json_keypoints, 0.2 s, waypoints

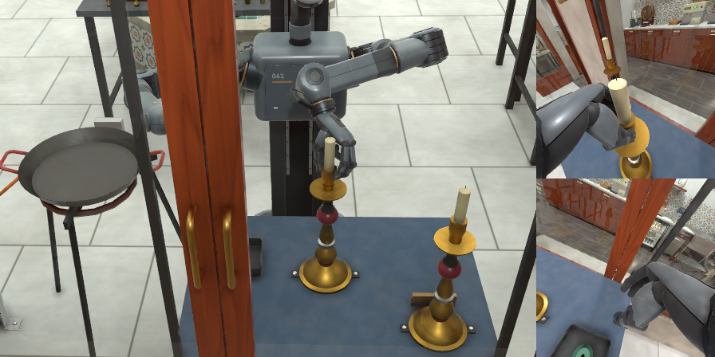R 653 -228 265, 3 26 -97, 100 -9 1, 40, tips 17 18 124, 26 75 125, 6 75 125, -13 41 67. L 629 52 351, 40 -25 -88, -52 -86 0, 28, tips 16 -27 122, 26 -71 124, 6 -72 123, -13 -40 63. Base. Camera 1890 -47 1314, -79 -3 -61, -1 100 -3
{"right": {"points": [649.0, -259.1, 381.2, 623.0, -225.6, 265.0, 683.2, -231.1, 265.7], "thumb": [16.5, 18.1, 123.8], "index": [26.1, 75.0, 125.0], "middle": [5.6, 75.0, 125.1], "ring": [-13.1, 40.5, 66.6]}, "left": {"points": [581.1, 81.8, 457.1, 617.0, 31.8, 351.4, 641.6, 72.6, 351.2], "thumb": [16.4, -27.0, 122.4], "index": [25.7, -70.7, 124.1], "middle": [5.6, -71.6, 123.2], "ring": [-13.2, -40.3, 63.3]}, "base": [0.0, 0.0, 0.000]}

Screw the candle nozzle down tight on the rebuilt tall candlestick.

{"right": {"points": [649.6, -258.7, 380.9, 623.6, -225.1, 264.7, 683.8, -230.7, 265.3], "thumb": [16.8, 17.5, 123.8], "index": [26.1, 75.5, 124.9], "middle": [5.6, 75.5, 125.0], "ring": [-13.4, 40.7, 66.0]}, "left": {"points": [603.0, 101.9, 457.0, 616.8, 44.7, 351.3, 644.9, 60.8, 351.1], "thumb": [20.4, -57.3, 111.0], "index": [24.7, -52.1, 119.1], "middle": [5.6, -54.0, 117.8], "ring": [-13.2, -40.3, 61.2]}}
